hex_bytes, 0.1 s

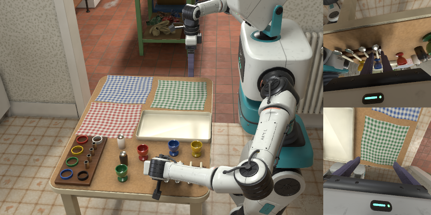R 98 848 1518, 0 100 0, 9 0 100, 128. L -21 991 1007, 9 70 71, -99 0 12, 26. Base. Camera 1017, -3 58 82, 100 5 0

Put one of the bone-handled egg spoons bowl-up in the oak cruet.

800800800800800800000800800800800800800D72800800800
